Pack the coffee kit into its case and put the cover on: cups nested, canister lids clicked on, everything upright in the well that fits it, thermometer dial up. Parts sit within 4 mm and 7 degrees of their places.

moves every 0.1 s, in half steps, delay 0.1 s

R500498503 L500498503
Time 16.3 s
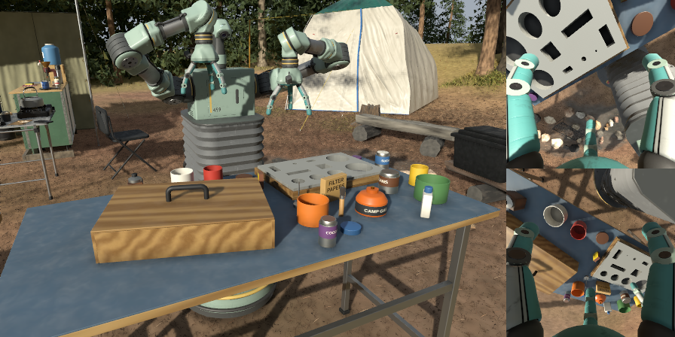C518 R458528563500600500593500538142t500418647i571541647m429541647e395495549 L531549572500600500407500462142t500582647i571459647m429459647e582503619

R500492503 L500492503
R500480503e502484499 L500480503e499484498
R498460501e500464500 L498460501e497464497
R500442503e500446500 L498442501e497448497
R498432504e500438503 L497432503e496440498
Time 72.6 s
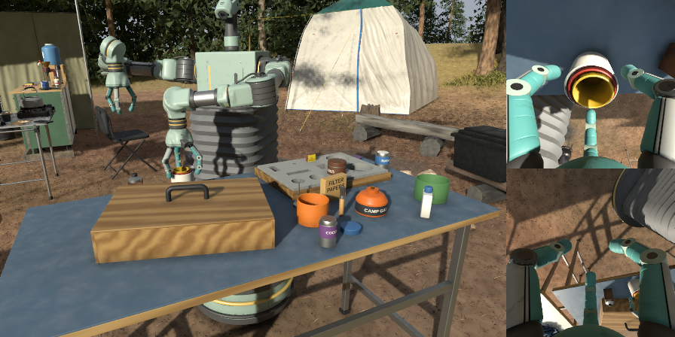C518 R362552612500600500593500463060t500462646i533519647m467519647e335512675 L436594536501600500439500421091t500554646i546473646m454473647e506527530

hold
Lt500496500i496503500m504502500
Lt500495500m504503500
Lt500495500i495503500m504503500
Lt500495500i495503500m504503500
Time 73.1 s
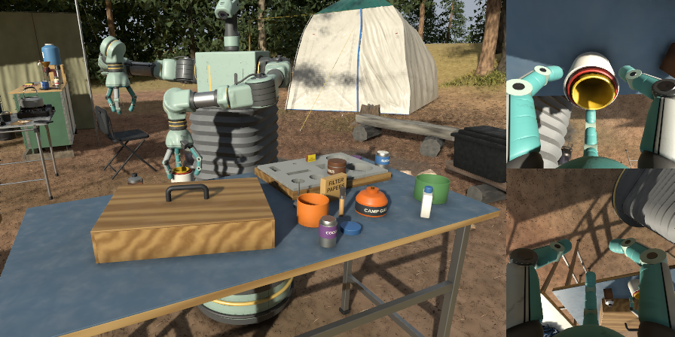C518 R362552613500600500593500463060t500462646i533519647m467519647e335512675 L436594536501600500439500421083t500550646i543475646m457475647e506527530

Lt500495500m504502500
Lt500495500i496502500m505502500
Lt500495500i496502500m504502500
Lt500501500i496502500m501500500
Lt500497500i495503500m505503500
Lt500490499i488507498m513507498
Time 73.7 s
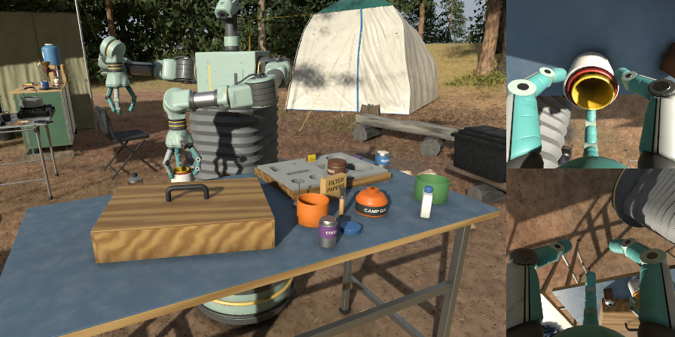C518 R362552612500600500593500463060t500462646i533519647m467519647e335512675 L436594536501600500439500421072t500544647i538478646m462478647e506527530

Lt500483497i481511495m520512495
Lt500483496i480511494m521512494
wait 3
L503496500t500485497
L503492500
L503480500
L503466500
L501456502
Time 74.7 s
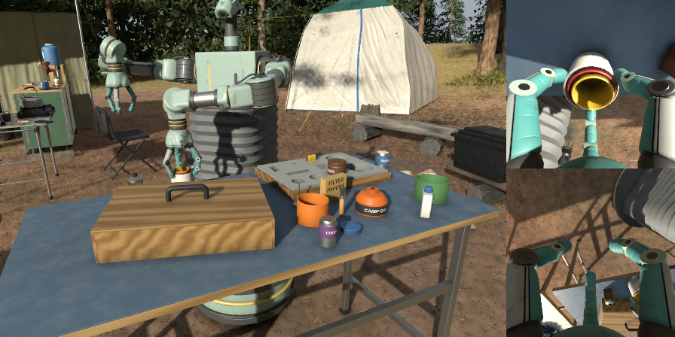C518 R362552612500600500593500463060t500462646i533519647m467519647e335512675 L436593536501600500439500421071t500543646i537478646m462478647e506525530

L503456503
L503468503
hold
hold
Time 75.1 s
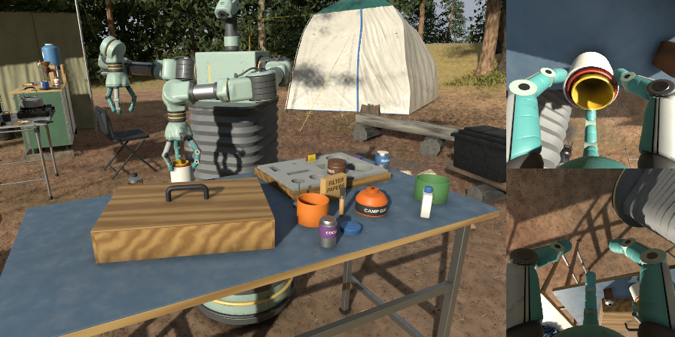C518 R362552613500600500593500463060t500462646i533519647m467519647e335512675 L436587536500600500439500421071t500543646i537478646m462478647e506522529

L503496500
hold
L503492500
L503464500
L503432500
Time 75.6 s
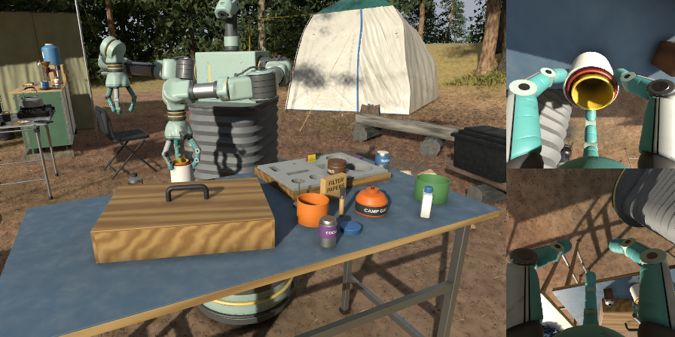C518 R362552612500600500593500463060t500462646i533519647m467519647e335512675 L436586536501600500439500421071t500543646i537478646m462478647e506521529

L509394498
L519380491
L550394473e546438495
L581424454
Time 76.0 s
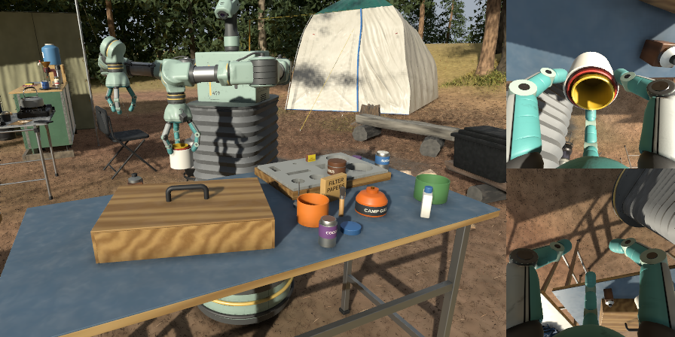C518 R362552613500600500593500463060t500462646i533519647m467519647e335512675 L439568534500600499439500421071t500543646i537478646m462478647e509509529

L608458436
L619480429
L622492427
L623498428
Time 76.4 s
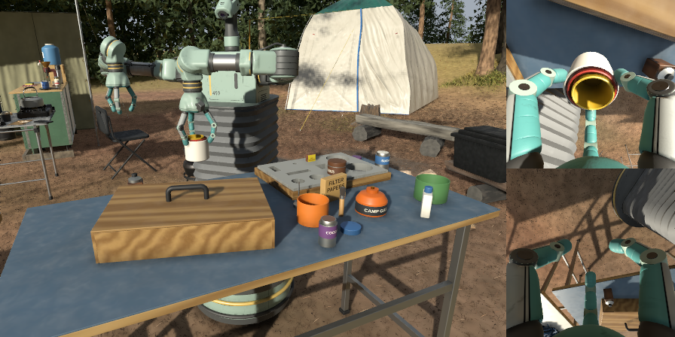C518 R362552612500600500593500463060t500462646i533519647m467519647e335512674 L457563523500600500439500421071t500543646i537478646m462478647e528506528

L623498428
L623498428
L622496427
L622496427
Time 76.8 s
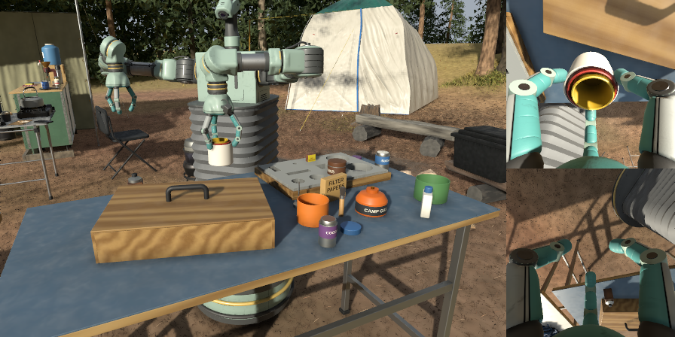C518 R362552613500600500593500463060t500462646i533519647m467519647e335512675 L478563510500600500439500421071t500543646i537478646m462478647e545505530

L622496427
L622496427
L622496427
L623498428
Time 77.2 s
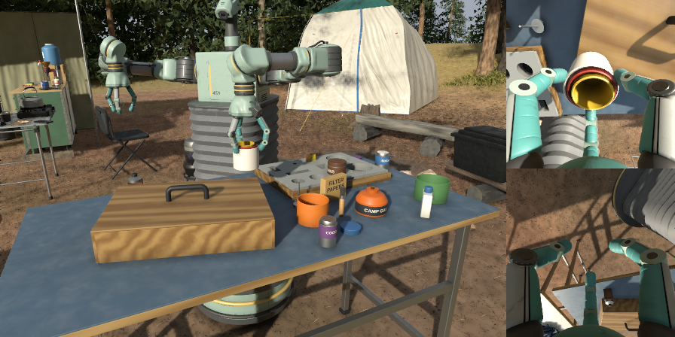C518 R362552612500600500593500463060t500462646i533519647m467519647e335512675 L495563499500600500439500421071t500543646i537478646m462478647e556505533

L623498428
L623496428
L622496427
L620498428500502500500
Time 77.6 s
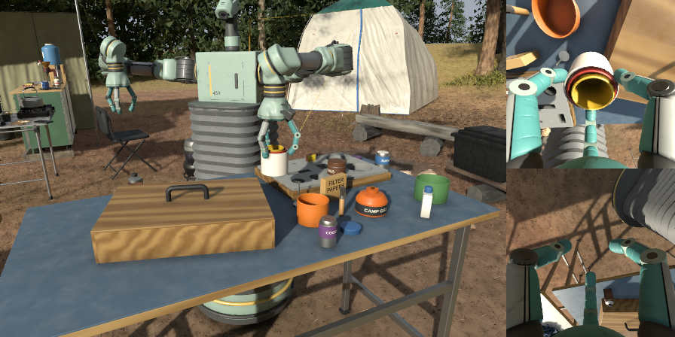C518 R362552612500600500593500463060t500462646i533519647m467519647e335512675 L519563485500600500439500421071t500543646i537478646m462478647e566504537

L616510429
L607524437
L579544453
L550554473
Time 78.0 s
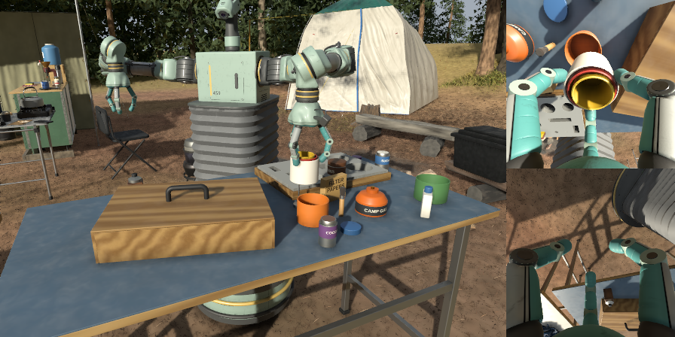C518 R362552612500600500593500463060t500462646i533519647m467519647e335512675 L537567473500600501438500421071t500543646i537478646m462478647e567507537

L522542489
L507522499
hold
hold
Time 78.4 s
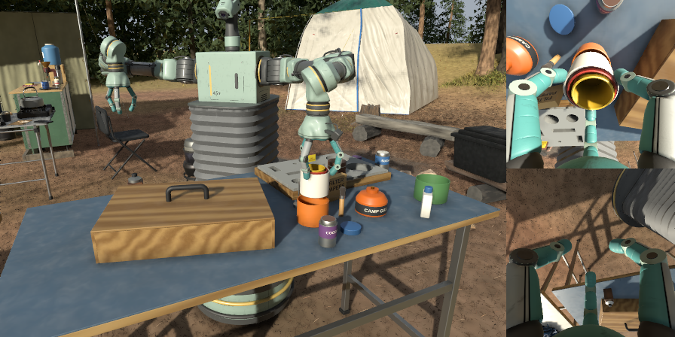C518 R362552612500600500593500463060t500462646i533519647m467519647e335512675 L540573472500600500438500421071t500543646i537478646m462478647e567510537

hold
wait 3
L498494504
hold
hold
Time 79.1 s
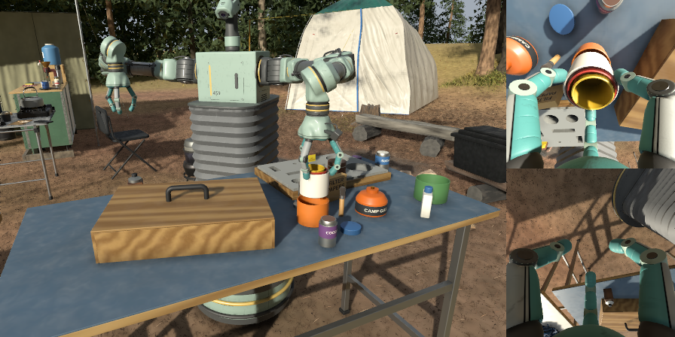C518 R362552612500600500593500463060t500462646i533519647m467519647e335512675 L540573472500600500438500421071t500543646i537478646m462478647e567510537

L500496503
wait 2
L500512503
L500528506
L500538506
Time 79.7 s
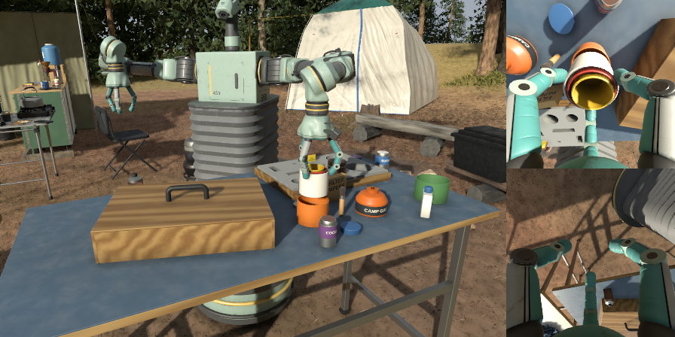C518 R362552612500600500593500463060t500462646i533519647m467519647e335512675 L539574472500600500438500421071t500543646i537478646m462478647e567511537

L501536504
L503542503
L501552502
L501562504
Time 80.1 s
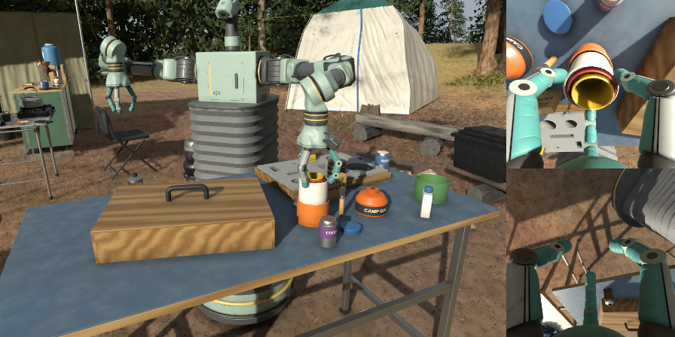C518 R362552612500600500593500463060t500462646i533519647m467519647e335512675 L539581472500600500438500421071t500543646i537478646m462478647e567515537

L500562503
L500542503
L500520503
L500502503
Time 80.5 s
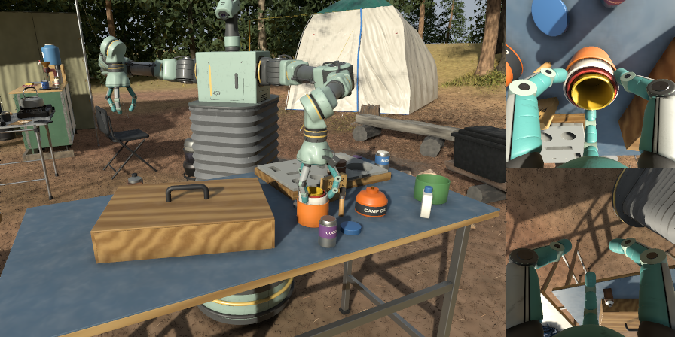C518 R362552612500600500593500463060t500462646i533519647m467519647e335512675 L539591472500600500438500421071t500543646i537478646m462478647e566519536

hold
hold
Lt500492499i490506498m511506498
Lt500501500i499500500m500500501
Lt500501500i501499500m499499500
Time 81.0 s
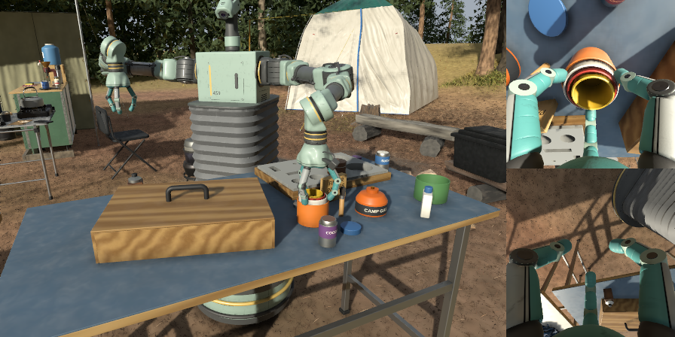C518 R362552612500600500593500463060t500462646i533519647m467519647e335512675 L539592472500600500438500421073t500544647i538478646m461478647e567520536

Lt500502500i502499500m498499500
Lt500503500i503498500m497498500
Lt500506500i505497500m496498500
Lt500505500
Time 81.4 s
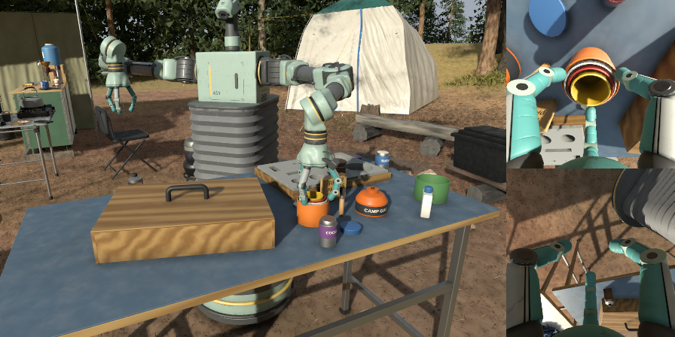C518 R362552612500600500593500463060t500462646i533519647m467519647e335512675 L539591472500600500438500421080t500548647i541476646m458476647e567519536

L501498502
hold
hold
L500488503
L500468503
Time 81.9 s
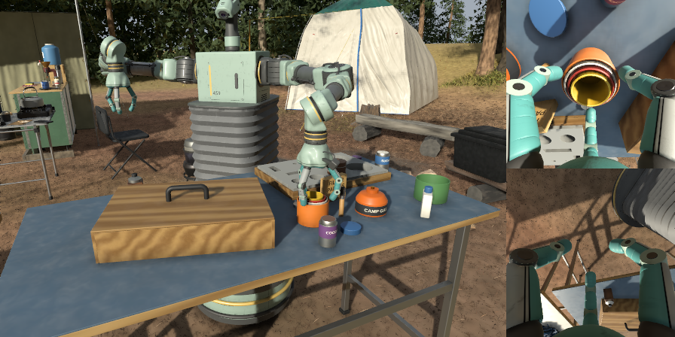C518 R362552612500600500593500463060t500462646i533519647m467519647e335512675 L539591472500600500438500421085t500551647i544474646m456475647e566519536

L500460503
hold
hold
hold
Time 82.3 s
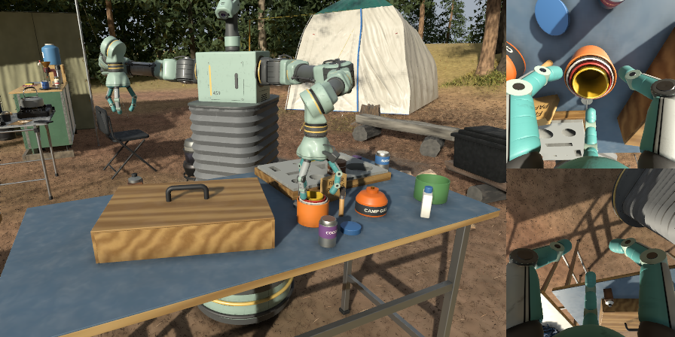C518 R362552612500600500593500463060t500462646i533519647m467519647e335512675 L539587472500600500438500421085t500551647i544474646m456475647e567517537

L501496502
hold
R504502486500496500500t500495501i505503500m496502500 L502482506
R509510461500488500500 L500456513
R515520426500480500500t500496500 L502432533
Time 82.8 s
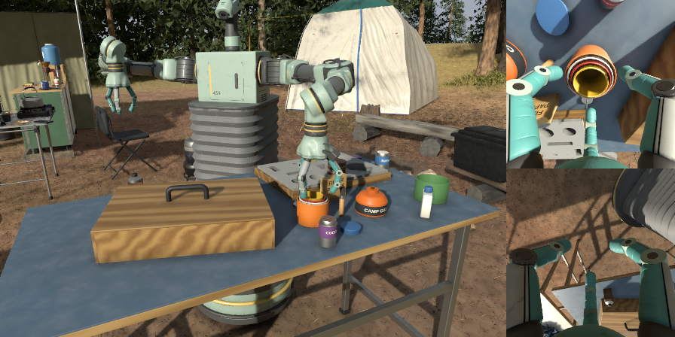C518 R362552610500600500594500465066t500459647i536521647m465520647e335511672 L539584473500600500438500421085t500551647i544474646m456475647e568516537

R520528401500472500500e492486393 L503420561
R524534384500468500500 L505426591
R526534377498464501500 L504436612
R526534374498464501500 L505446625500500500500
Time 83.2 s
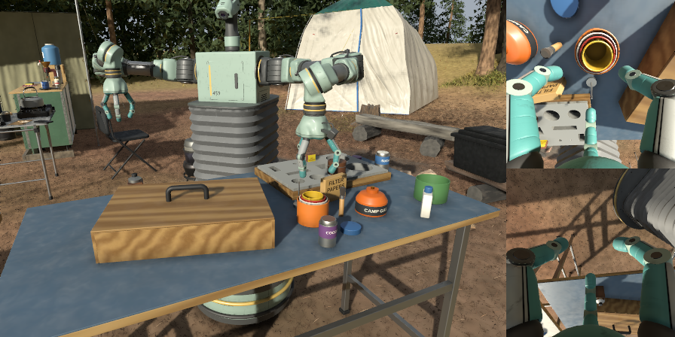C518 R366558592500600501598500482070t500457646i537522647m463521647e334510653 L540572485500600499438500421085t500551647i544474646m456475647e579509544

R526534374497464500500 L505450628
R525536376497466500500 L503452629
R523536377497466500500 L503452629
R521532387498468501500 L503452629
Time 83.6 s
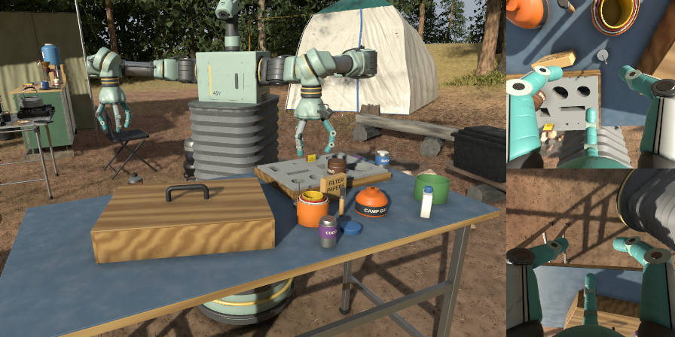C518 R370563573500600501600500500070t500457646i537522647m463521647e336510637 L540565504500600499438499421085t500551647i544474646m456475647e589508553

R520526404498472501500 L503452629
R513518433498480501500 L503452629
R507510465 L503452629
R501502489 L503456619
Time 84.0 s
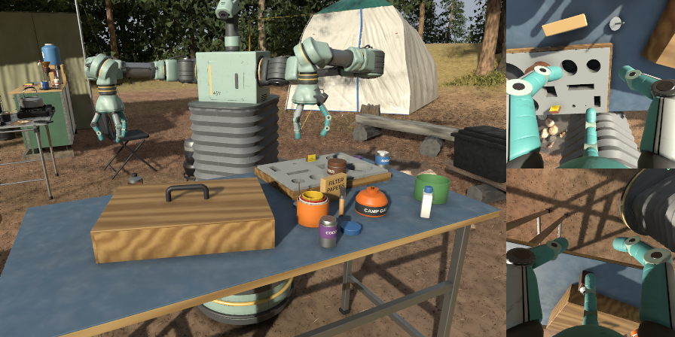C518 R373568556500600501599500516070t500457646i537522647m463521647e342512620 L541557528500600499438499421085t500551647i544474646m456475647e600509565

L501460602
R500496503499500498500 L500472574
L500484540
R498498501 L500492516
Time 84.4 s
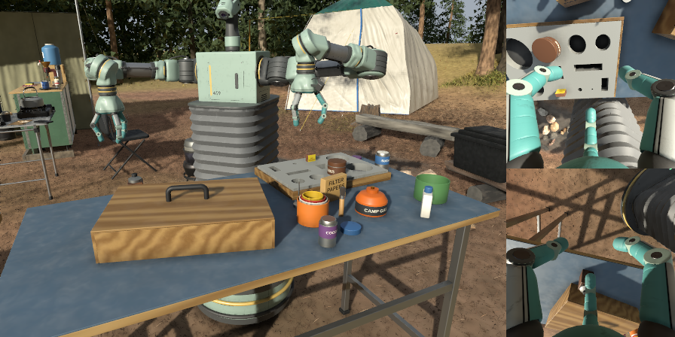C518 R373568556500600500599500517070t500457646i537522647m463521647e342512619 L541552541500600499438499421085t500551647i544474646m456475647e603510570

hold
hold
hold
hold
hold
